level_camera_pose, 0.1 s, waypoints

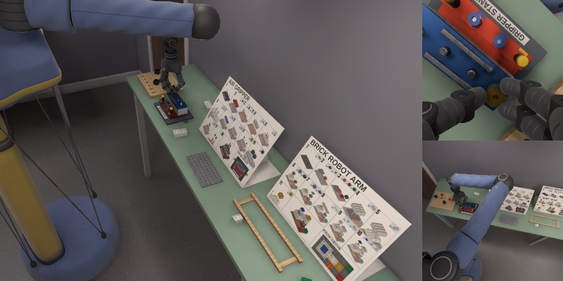R -167 904 1469, 0 100 0, -89 1 45, 13, tips 0 -18 176, 15 18 178, -15 17 178. Base. Camera 1004, 2 65 76, 100 -4 0
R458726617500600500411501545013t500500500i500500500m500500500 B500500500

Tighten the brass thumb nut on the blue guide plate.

R458726617500600500452500588001t500513495i500490496m500489496
